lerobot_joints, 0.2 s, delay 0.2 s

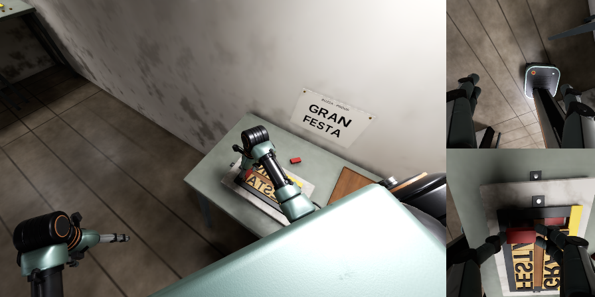R joints 4 8 96 9 -100 62, 437 -284 949, 0 0 -100, 49 -87 0, 43, tips 0 -30 145, 12 30 146, -12 30 146. L joints -8 12 118 13 -109 96, 361 280 1002, 0 0 -100, 0 -100 0, 126, tips 0 75 145, 12 -74 147, -12 -74 147. Torso joints 924. Base. Camera 117 -30 1676, 53 -24 -81, -41 -91 0
{"right_j1.pos": 3.8, "right_j2.pos": 8.4, "right_j3.pos": 96.0, "right_j4.pos": 8.6, "right_j5.pos": -99.7, "right_j6.pos": 61.7, "right_grip.pos": 34, "right_thumb_x.pos": 0.0, "right_thumb_y.pos": -29.8, "right_thumb_z.pos": 145.0, "right_index_x.pos": 11.5, "right_index_y.pos": 30.0, "right_index_z.pos": 146.3, "right_middle_x.pos": -11.5, "right_middle_y.pos": 30.2, "right_middle_z.pos": 146.5, "left_j1.pos": -8.3, "left_j2.pos": 12.2, "left_j3.pos": 118.2, "left_j4.pos": 12.8, "left_j5.pos": -109.3, "left_j6.pos": 96.0, "left_grip.pos": 100, "left_thumb_x.pos": 0.0, "left_thumb_y.pos": 75.1, "left_thumb_z.pos": 145.4, "left_index_x.pos": 11.5, "left_index_y.pos": -74.1, "left_index_z.pos": 146.5, "left_middle_x.pos": -11.5, "left_middle_y.pos": -74.1, "left_middle_z.pos": 146.5, "t1.pos": 924.4, "forward.pos": 0.0, "left.pos": 0.0, "turn_left.pos": 0.0}

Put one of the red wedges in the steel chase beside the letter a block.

{"right_j1.pos": 4.1, "right_j2.pos": 7.7, "right_j3.pos": 92.3, "right_j4.pos": 7.8, "right_j5.pos": -96.4, "right_j6.pos": 61.1, "right_grip.pos": 22, "right_thumb_x.pos": 0.0, "right_thumb_y.pos": -17.2, "right_thumb_z.pos": 142.0, "right_index_x.pos": 11.5, "right_index_y.pos": 20.9, "right_index_z.pos": 144.4, "right_middle_x.pos": -11.5, "right_middle_y.pos": 20.1, "right_middle_z.pos": 144.5, "left_j1.pos": -8.3, "left_j2.pos": 12.3, "left_j3.pos": 118.3, "left_j4.pos": 12.8, "left_j5.pos": -109.3, "left_j6.pos": 96.1, "left_grip.pos": 100, "left_thumb_x.pos": 0.0, "left_thumb_y.pos": 75.2, "left_thumb_z.pos": 145.4, "left_index_x.pos": 11.5, "left_index_y.pos": -74.1, "left_index_z.pos": 146.5, "left_middle_x.pos": -11.5, "left_middle_y.pos": -74.1, "left_middle_z.pos": 146.5, "t1.pos": 924.4, "forward.pos": 0.2, "left.pos": 0.0, "turn_left.pos": 0.0}
